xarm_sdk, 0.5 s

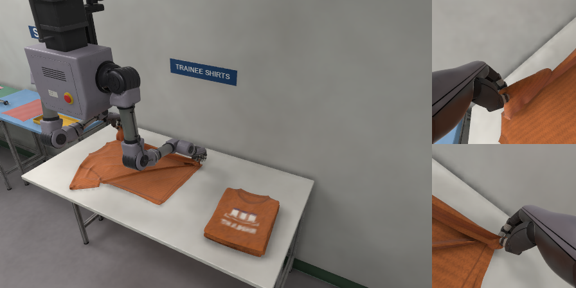R 456 -302 860, 21 -1 -98, 98 0 21, 0, tips 14 45 122, 21 57 125, 5 59 125, -11 52 122, -29 54 109. L 406 225 952, 20 -3 -98, -97 16 -20, 0, tips 15 -44 122, 22 -59 125, 5 -58 125, -11 -53 122, -30 -55 109. Base. Camera -814 -1053 1900, 76 38 -53, 46 -89 2
right.set_servo_cartesian([456.5, -301.8, 859.5, 168.0, 0.3, 89.8])
right.set_gripper_position(0)
right.move_thumb(13.8, 45.4, 121.6)
right.move_index(21.4, 57.4, 125.1)
right.move_middle(5.0, 58.6, 125.5)
right.move_ring(-11.2, 52.4, 121.7)
right.move_little(-29.4, 53.6, 109.4)
left.set_servo_cartesian([406.0, 225.1, 951.9, -168.3, 0.3, -99.1])
left.set_gripper_position(0)
left.move_thumb(15.5, -44.0, 121.6)
left.move_index(21.5, -58.9, 124.7)
left.move_middle(5.0, -57.9, 124.9)
left.move_ring(-11.3, -53.4, 121.6)
left.move_little(-29.6, -54.6, 109.5)
base.move(0.0, 0.0, 0.0)

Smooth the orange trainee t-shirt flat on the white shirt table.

right.set_servo_cartesian([438.4, -302.0, 851.6, 165.3, 0.1, 89.8])
right.move_thumb(18.9, 66.6, 110.5)
right.move_index(20.4, 41.6, 118.7)
right.move_middle(5.0, 50.2, 121.9)
right.move_ring(-11.4, 52.8, 121.7)
right.move_little(-29.5, 53.0, 109.4)
left.set_servo_cartesian([352.7, 225.2, 905.5, -167.5, 0.2, -99.2])
left.move_thumb(18.8, -65.7, 110.5)
left.move_index(20.5, -43.8, 118.7)
left.move_middle(5.0, -50.4, 121.3)
left.move_ring(-11.4, -53.4, 121.6)
left.move_little(-29.8, -54.5, 109.5)
base.move(-0.1, 0.0, 0.0)
